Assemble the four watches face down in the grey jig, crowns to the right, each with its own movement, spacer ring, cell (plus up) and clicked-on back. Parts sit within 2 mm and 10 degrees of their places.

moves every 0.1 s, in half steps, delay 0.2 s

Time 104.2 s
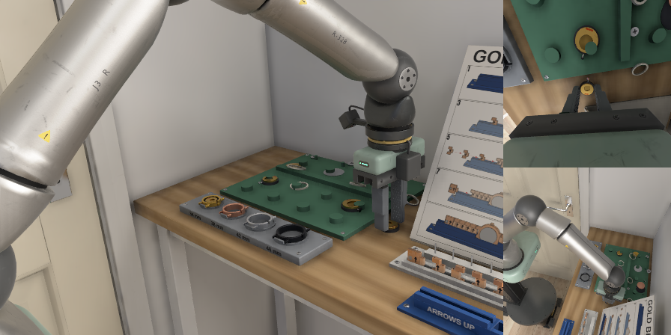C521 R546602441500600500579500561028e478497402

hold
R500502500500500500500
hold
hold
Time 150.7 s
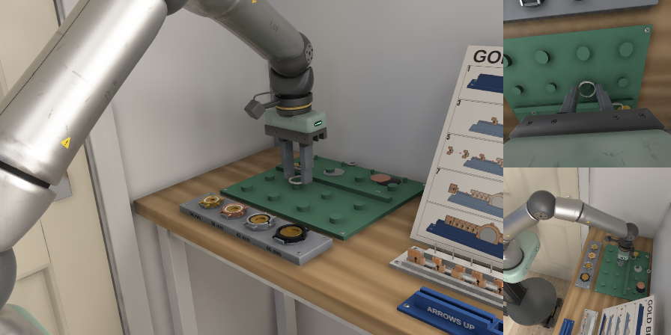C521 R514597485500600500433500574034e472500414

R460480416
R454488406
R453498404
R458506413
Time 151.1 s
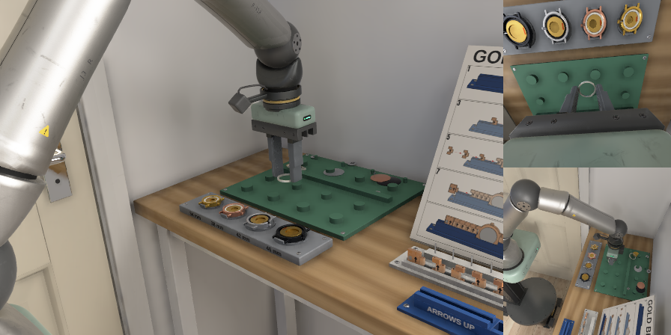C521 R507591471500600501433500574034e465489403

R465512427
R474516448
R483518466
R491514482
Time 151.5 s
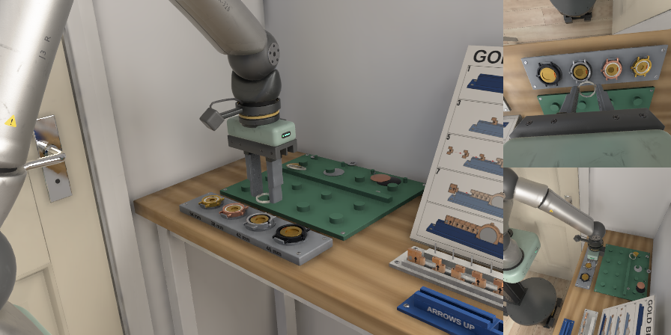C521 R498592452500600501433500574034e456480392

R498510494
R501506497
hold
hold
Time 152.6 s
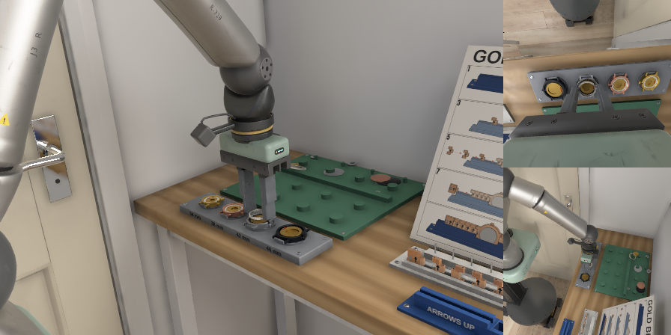C521 R495595447500600500433500574034e455479390

R500506500
R500506500
R500506500
hold
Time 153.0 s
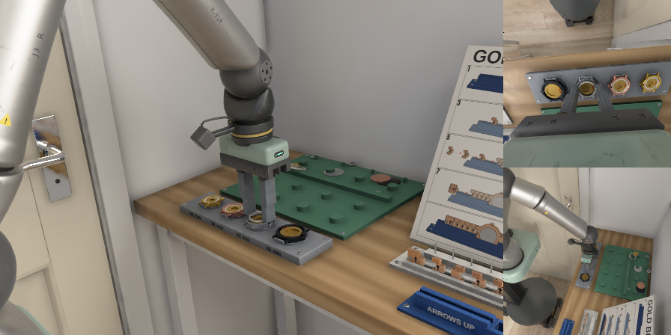C521 R495596447500600500433500574034e456479390

R500502500
hold
hold
R500502500500500500506
R500500500
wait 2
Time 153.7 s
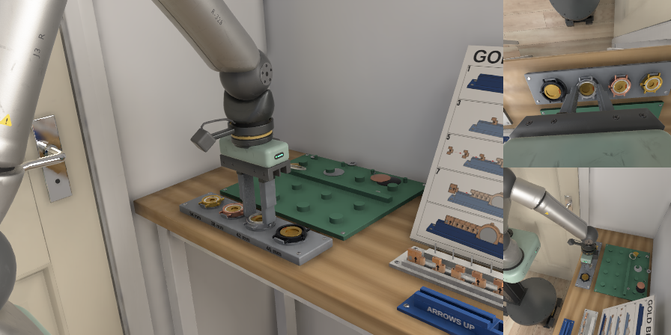C521 R495597447500600500433500574039e456479391

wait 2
R501496502
R502490503500500500505
R503480512498500501500
R506474525
R514474543498500504500
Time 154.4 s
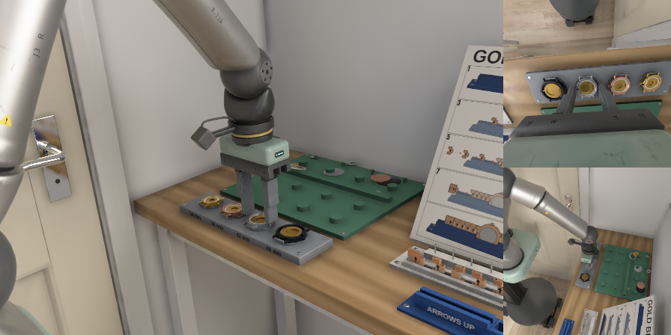C521 R495596448500600500433500574045e456479391

R521476562496500505500
R528482580496500505500
R529486589496500505500
R531492589494500506500
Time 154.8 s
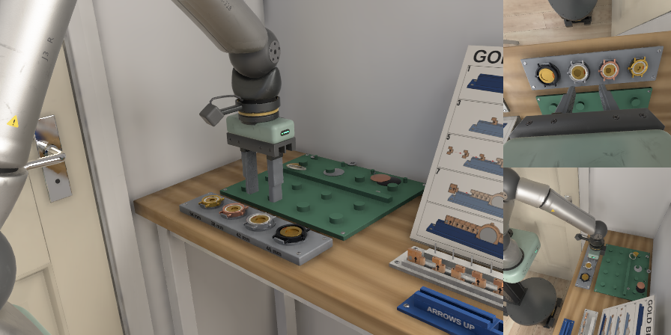C521 R498590457498600498433500574045e458482395

R532496591494500506500
R531500592496500505500
R531504592496500505500
R530510590497500507500
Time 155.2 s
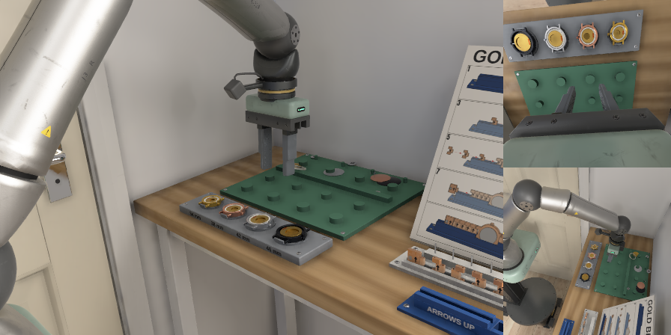C521 R505588477493600494433500574045e467493409

R529516586497500507500
R526518574496500505500
R519522559496500505500
R513522539498500504500
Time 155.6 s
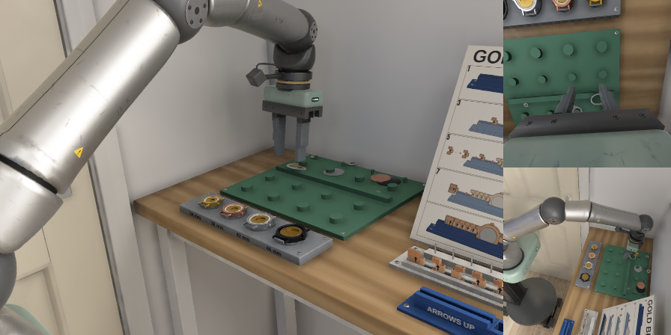C521 R511590496488599490433499574045e474514425

R508520523498500501500
R505514511498500501500
R502510506
hold
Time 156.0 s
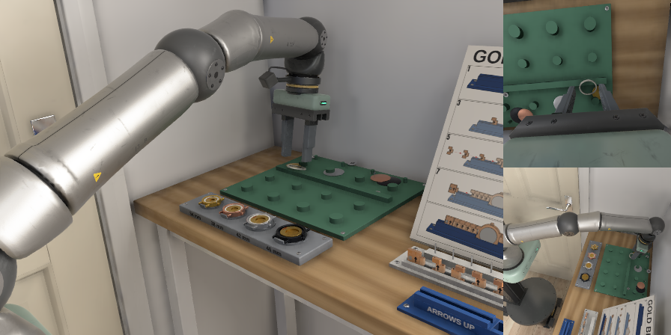C521 R514595505485598487433499574045e476533436

hold
hold
hold
hold
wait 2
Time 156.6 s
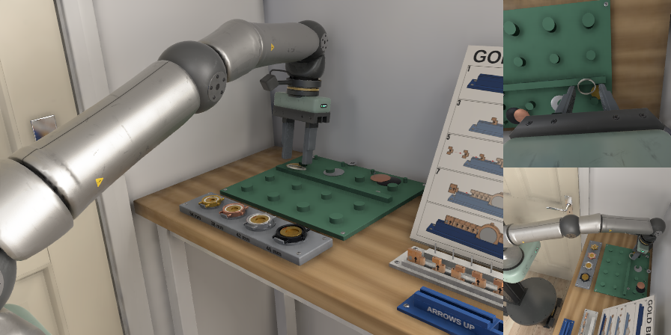C521 R515596506484598487433499574045e476536437

R502504499
R502506499
R499508498498500501500
R498508497
R499510498
R499508498
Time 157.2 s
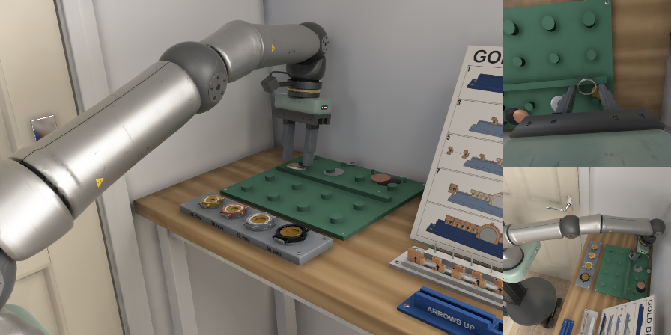C521 R515597506484598486433499574045e476537437

R499508498
R500504500
R500502500
hold
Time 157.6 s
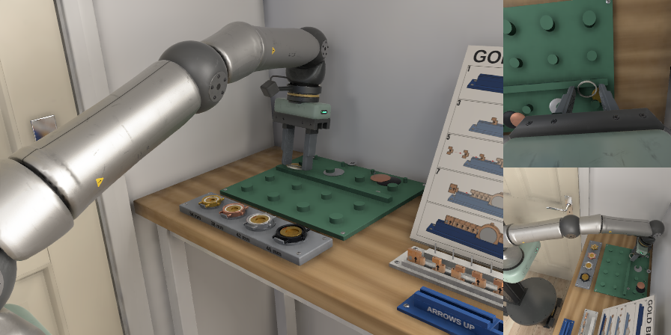C521 R514599505484598486433499574045e476536437

hold
R500500500500500500491
hold
hold
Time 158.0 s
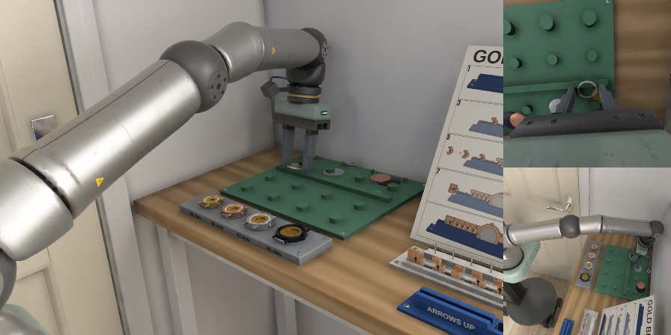C521 R514599505484598486433499574045e476536437

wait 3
R500496500
R500490500
R500480496
R498474489
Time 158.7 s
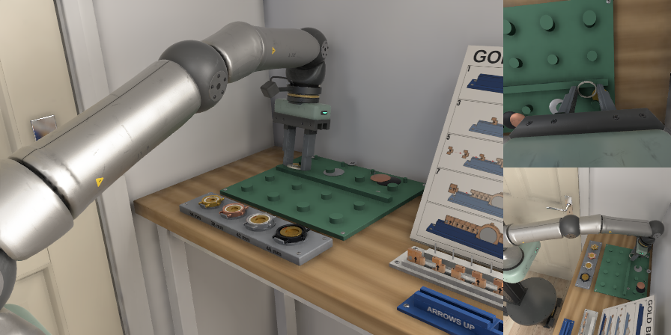C521 R514599505484598486433499574038e476536437

R499470472503500498500
R496470453505500497500
R492470429504500495500e498388427
R490478414506500494500
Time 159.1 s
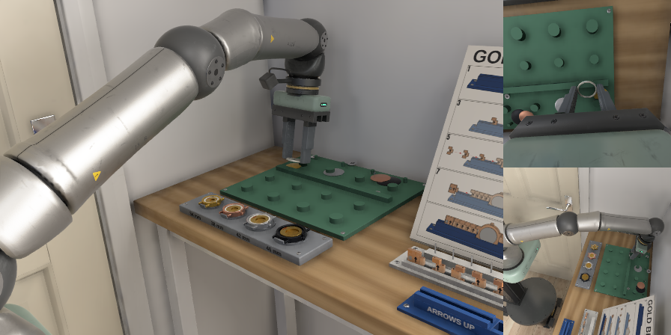C521 R514594503485598487433499574038e476528433

R489484402507500493500
R487488399506500491500
R487494399505500492500
R489498398506500491500
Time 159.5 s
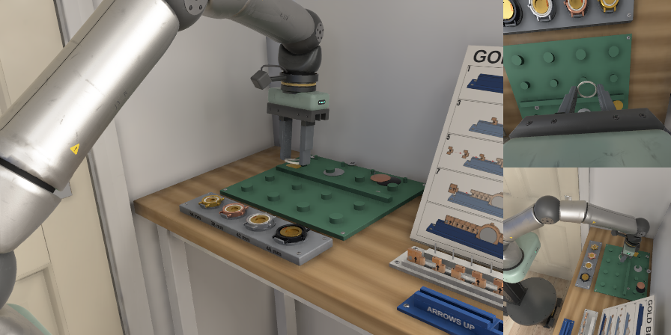C521 R512589484489599492433499574038e474503415

R490502399507500493500
R488504401507498493500
R488510401506500491500
R489512405506500491500
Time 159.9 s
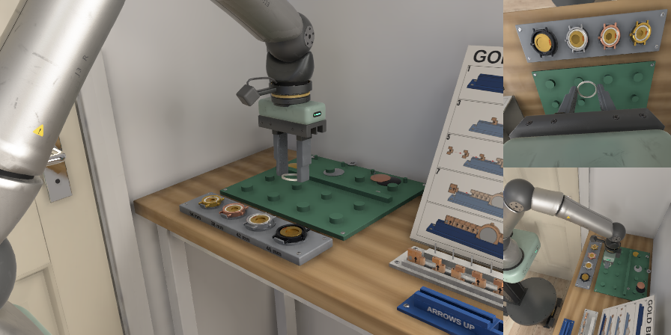C521 R510588462496600498433499574038e466487398

R490516418507500493500
R493520433506500494500
R497520454503500493500
R499520472504500495500
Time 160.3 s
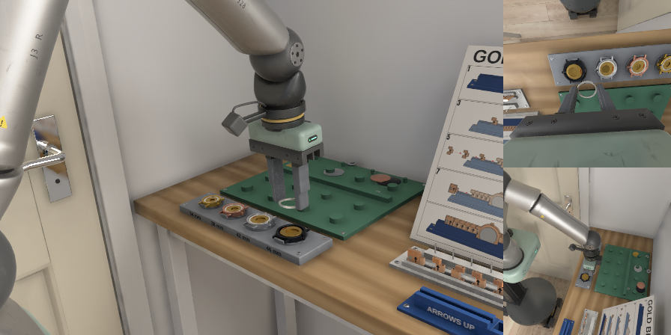C521 R508591442503600504432499574038e457478386

R500516486
R498510494501500497500
hold
R500500500
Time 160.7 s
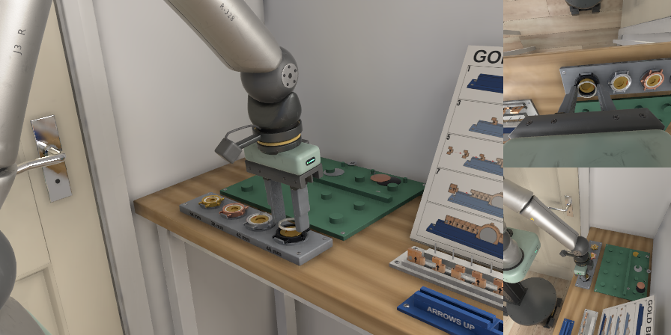C521 R507595434507600507432499574038e455477382

hold
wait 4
R500502500
R500504500
R500504500
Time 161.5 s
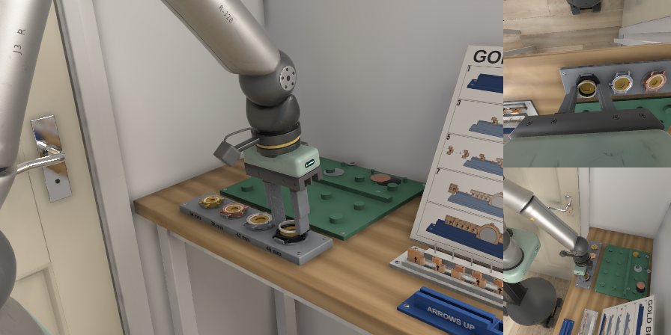C521 R507595434508599507432500574038e455477383

R500504500
R500506500503502501500
hold
R499504498500500500500
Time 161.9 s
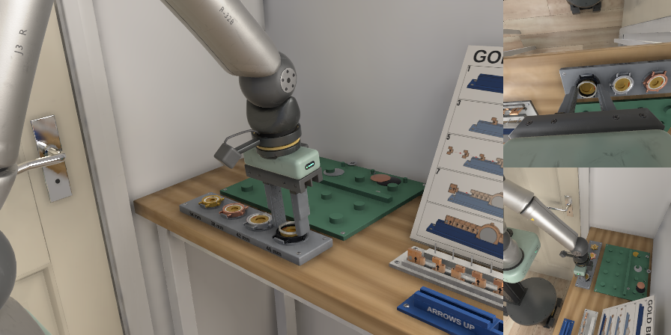C521 R507596434508599507432500574038e455477383

hold
hold
R498502501500500500506
hold
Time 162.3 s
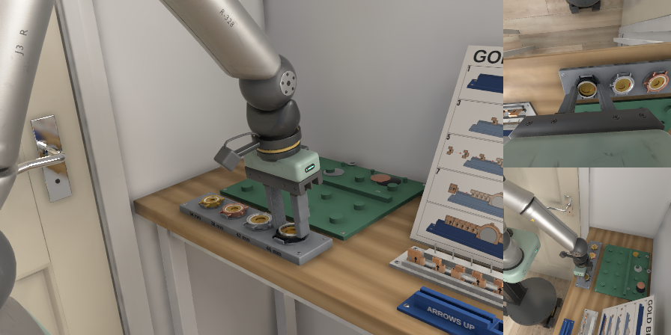C521 R507597434508599507433500574038e456477383

R500502500
R500500500
hold
R500500500
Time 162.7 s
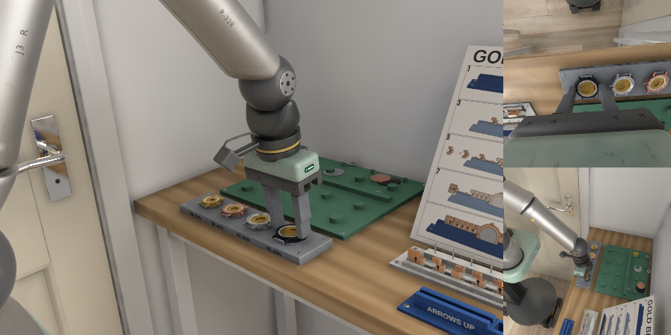C521 R507597434508599507433500574044e456477383

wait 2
R501494502
R503486505500500500473
R513480516502498499500
R522476531503494498500
R538476552503492498500
R550478570505492497500
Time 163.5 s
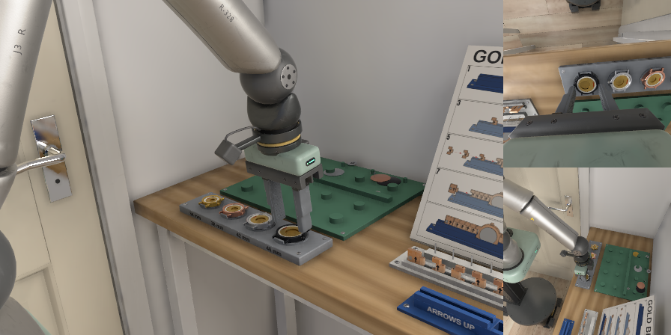C521 R508594436508599508432500574044e455477383

R557486582507490496500
R562490586508488495500
R563494588510486494500
R565498589510486494500
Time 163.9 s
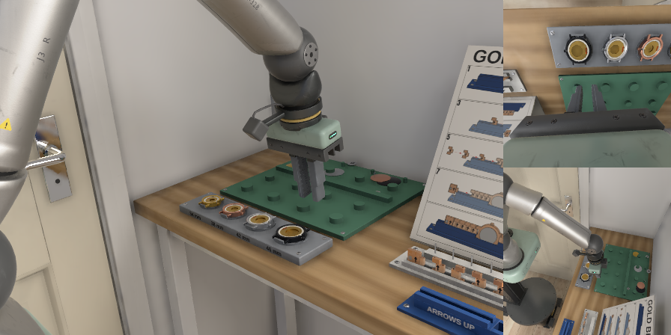C521 R518590450510599512428499569017e462481388

R565502589510486494500
R565506589512486492500
R563510588511486491500
R561514584509488492500
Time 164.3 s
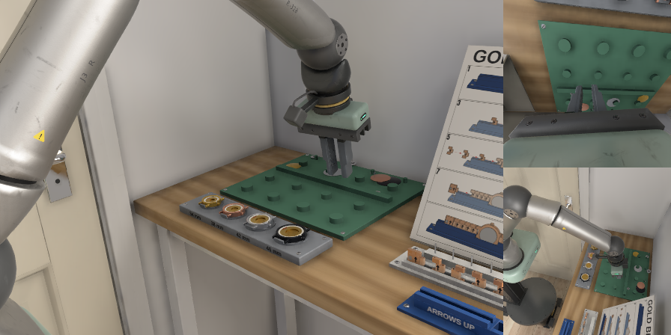C521 R533589470512597520421497561017e473491396

R553520575509488492500
R543522563509488492500
R531522544507490493500
R520524528506494494500
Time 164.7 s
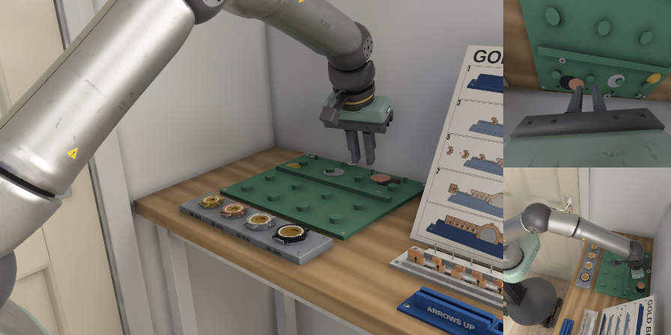C521 R546592488515595528415498552017e483505406

R510518512504496495500
R503510505503496498500
R500506500
hold
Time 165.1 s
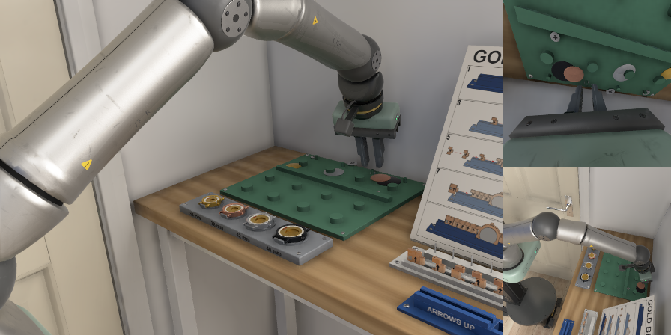C521 R551597495517593532412500547017e487512410

R500500500
hold
hold
hold
hold
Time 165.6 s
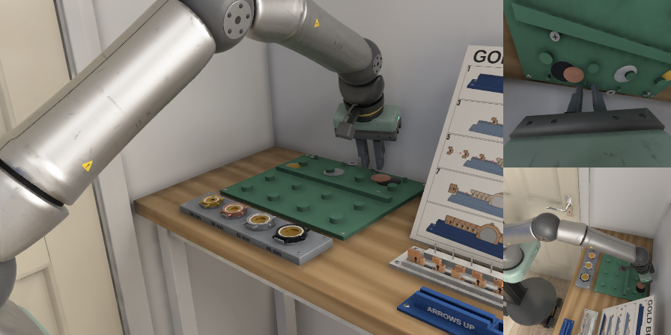C521 R551597495517593533411499546017e487512409

R500492500500500500540
R499482498500500500540
R498466497500500500540e497486488
R496456493500500500520e495480484
R497456492
R496466493
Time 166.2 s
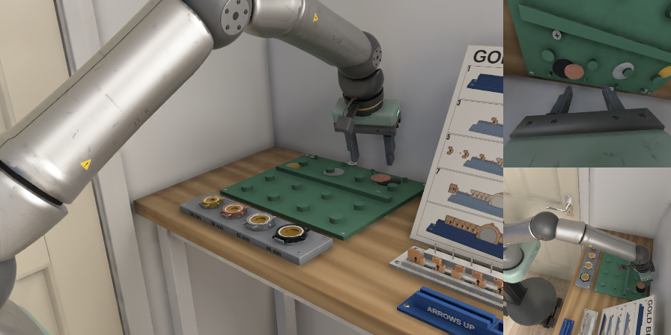C521 R550593495517593533411499546059e487510408

R497480495
R498490497
R499496498
hold
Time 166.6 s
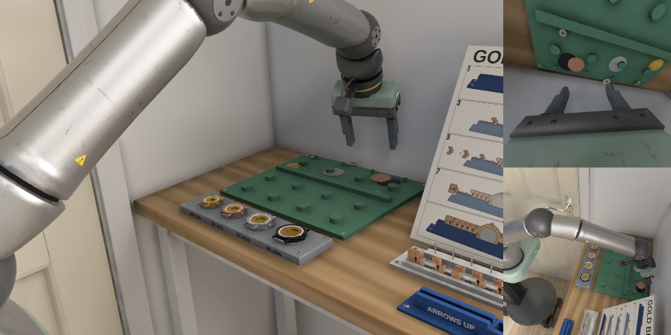C521 R550586493517593534411500546070e485506406

hold
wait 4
R502508503500500500460
R503518505500500500460
R503532508499500498460
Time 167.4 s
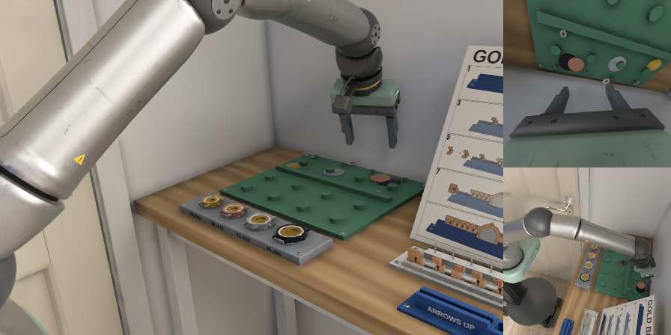C521 R550585493517593533411499546070e485506405

R504542509499500498480
R504542509
R504534502
R501520502
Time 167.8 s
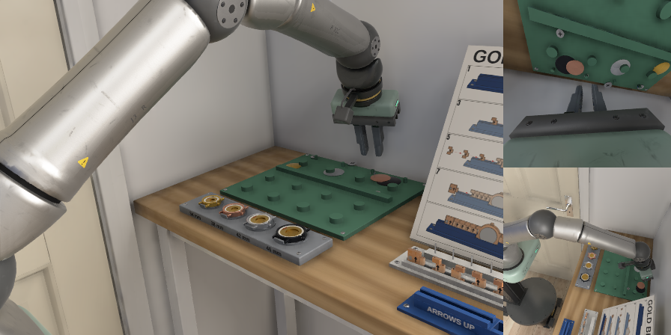C521 R550592495518593533411500546017e486509408

R500512500
R500506500
hold
hold
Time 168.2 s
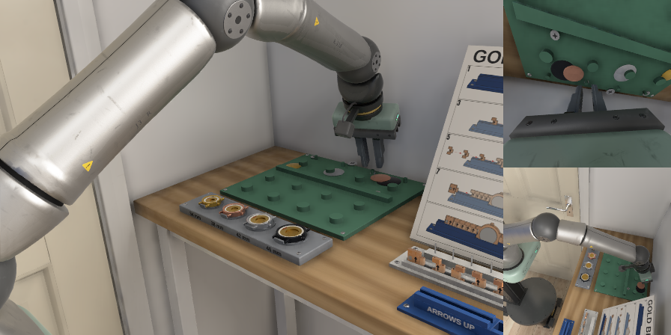C521 R551597495518593533411500546017e487512409

R500500500
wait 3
R500502500
R500504500
R501508502
R502508503
R502508503
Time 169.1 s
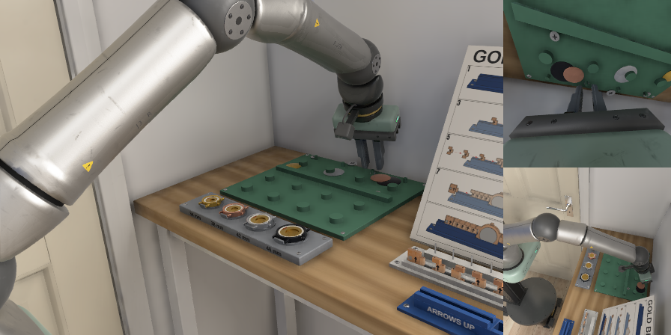C521 R551598495518593533411500546017e488512409

R501508502
R501506502
R501504502
hold
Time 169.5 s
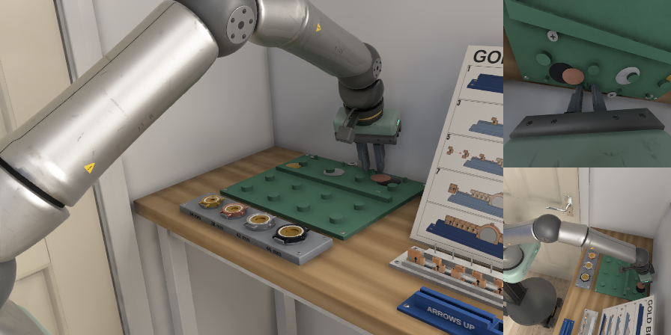C521 R551600496518593533411500546017e488513410

hold
R500500500500500500491
hold
hold
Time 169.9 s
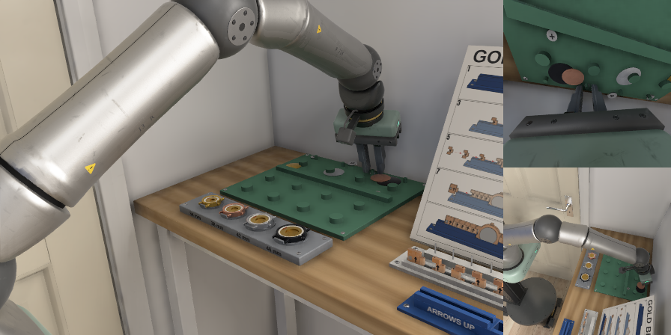C521 R551600496518593533411500546017e488514410

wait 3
R500496500
R500490500
R498482501
R494474499
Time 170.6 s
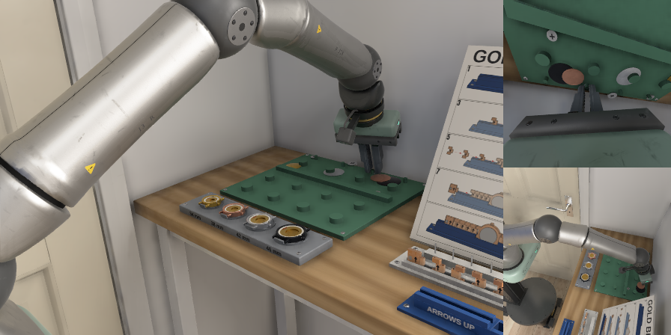C521 R551600496518593533411500546008e488514410

R480470494500502500500
R462470486500504500500
R442472480500506500500
R425474477500508500500
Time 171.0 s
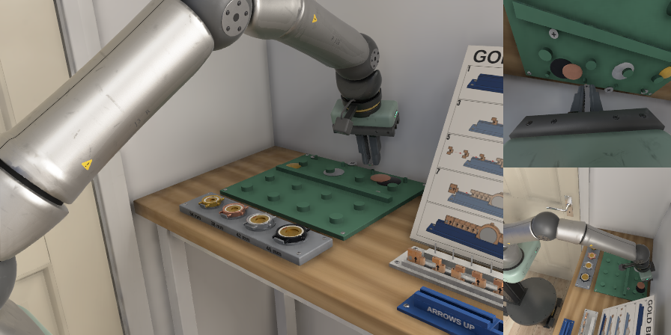C521 R549595495518593533412500547008e486510409

R412480474500510500500
R407486470498510501500
R406490468498510501500
R406494468498512501500
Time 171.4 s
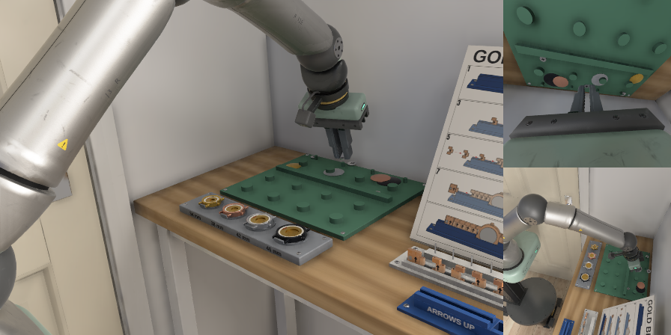C521 R534589490520593532415500552008e475496404

R406496468498512501500
R407498470500512500500
R405502471500514500500
R405506471498514501500
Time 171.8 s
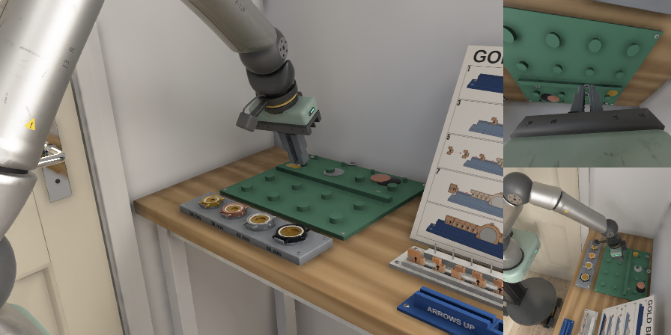C521 R513588483522593530420500559008e460485401

R407508470498512501500
R411512469500510500500
R424516475500510500500
R438518481500510500500
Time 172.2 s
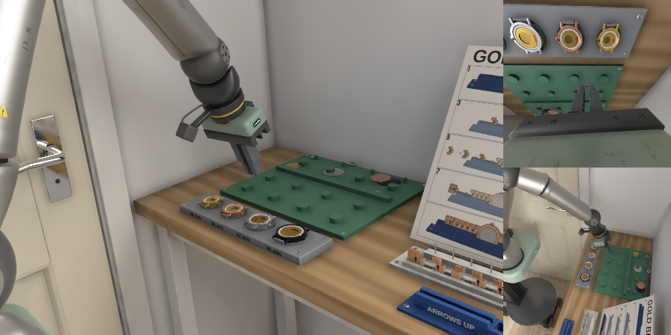C521 R492589477525593527426500567008e445478397

R455518486498508501500
R473518491500506500500
R488514496500504500500
R494508499500502500500
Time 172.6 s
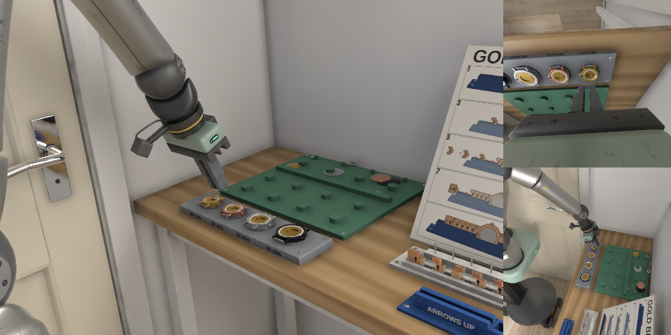C521 R477592472527593526431501572008e436476396

R499506498
hold
hold
hold
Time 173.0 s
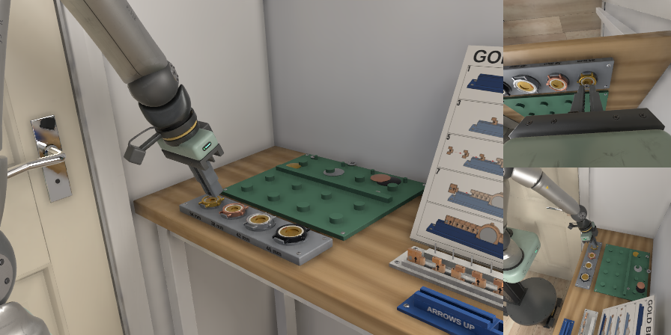C521 R476595471528593525433500574008e435476398

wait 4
R502502499499502503500
R502504499
R502506499
R500506500
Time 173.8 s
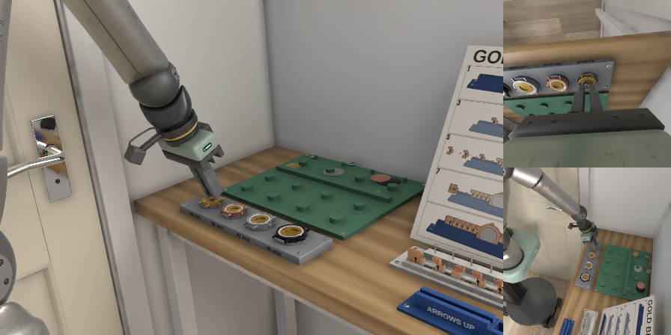C521 R476595471527593525433500574008e435476398

R500504500
R500504500
hold
hold
